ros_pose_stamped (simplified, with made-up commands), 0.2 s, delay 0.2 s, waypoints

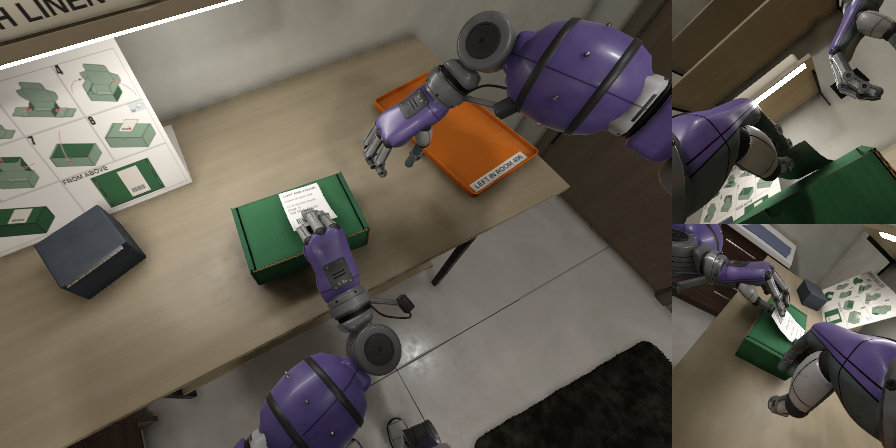R 519 -174 1026, 0 2 -100, 10 99 2, 37, tips 15 21 124, 21 72 126, 4 73 125, -13 73 121. L 482 -3 1007, 91 8 -41, -41 -4 -91, 0, tips 15 -40 123, 24 -50 125, 6 -53 125, -10 -43 56. Base. Camera 213 61 1500, 44 -17 -88, -39 -92 -1
right_pose: {position: {x: 0.5186, y: -0.1740, z: 1.0256}, orientation: {x: 0.050, y: 0.999, z: 0.008, w: 0.000}}
right_gripper: {position: 0.0367}
right_thumb: {thumb_x: 0.0147, thumb_y: 0.0207, thumb_z: 0.1243}
right_index: {index_x: 0.0212, index_y: 0.0723, index_z: 0.1257}
right_middle: {middle_x: 0.0038, middle_y: 0.0725, middle_z: 0.1252}
right_ring: {ring_x: -0.0127, ring_y: 0.0731, ring_z: 0.1211}
left_pose: {position: {x: 0.4817, y: -0.0031, z: 1.0067}, orientation: {x: -0.619, y: 0.566, z: -0.368, w: 0.401}}
left_gripper: {position: 0.0000}
left_thumb: {thumb_x: 0.0149, thumb_y: -0.0404, thumb_z: 0.1235}
left_index: {index_x: 0.0237, index_y: -0.0504, index_z: 0.1252}
left_middle: {middle_x: 0.0061, middle_y: -0.0528, middle_z: 0.1251}
left_ring: {ring_x: -0.0102, ring_y: -0.0428, ring_z: 0.0559}
base: {forward: 0.0000, left: 0.0000, turn_left: 0.000}

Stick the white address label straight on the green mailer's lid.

right_pose: {position: {x: 0.5189, y: -0.1743, z: 1.0254}, orientation: {x: 0.050, y: 0.999, z: 0.008, w: 0.000}}
right_gripper: {position: 0.0374}
right_thumb: {thumb_x: 0.0147, thumb_y: 0.0208, thumb_z: 0.1243}
right_index: {index_x: 0.0211, index_y: 0.0728, index_z: 0.1252}
right_middle: {middle_x: 0.0038, middle_y: 0.0726, middle_z: 0.1249}
right_ring: {ring_x: -0.0126, ring_y: 0.0736, ring_z: 0.1210}
left_pose: {position: {x: 0.4824, y: -0.0030, z: 1.0051}, orientation: {x: -0.654, y: 0.598, z: -0.312, w: 0.341}}
left_thumb: {thumb_x: 0.0162, thumb_y: -0.0492, thumb_z: 0.1204}
left_index: {index_x: 0.0218, index_y: -0.0439, index_z: 0.1224}
left_middle: {middle_x: 0.0056, middle_y: -0.0484, middle_z: 0.1226}
left_ring: {ring_x: -0.0101, ring_y: -0.0420, ring_z: 0.0564}
base: {forward: 0.0000, left: 0.0002, turn_left: 0.000}
